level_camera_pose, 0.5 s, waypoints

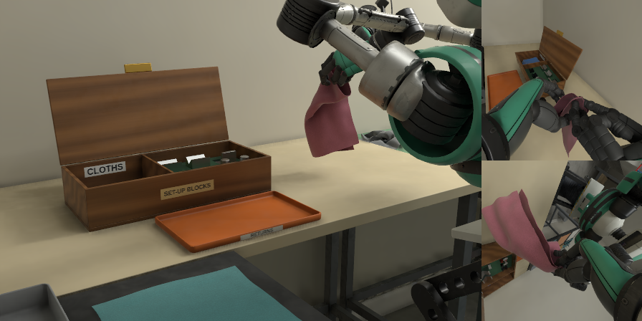R 248 139 1388, -83 22 -52, 56 46 -69, 0, tips 15 39 126, 25 50 126, 8 52 126, -10 43 56, -22 42 51. L 237 172 1359, -18 71 68, 96 -1 26, 30, tips 15 -26 124, 24 -70 125, 6 -71 125, -10 -40 66, -21 -39 59. Base. Camera 434, 0 27 96, 100 1 0
R562535597417522448556546431000t500500500i500500500m500500500r500500500l500500500 L559543590482571568596499526030t500500500i500500500m500500500r500500500l500500500 B500500500

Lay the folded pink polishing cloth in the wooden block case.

Rt503524491i496488495m498490495l501500500 L559543590482571568596499526020t499497501i500505501m500506501r500500499
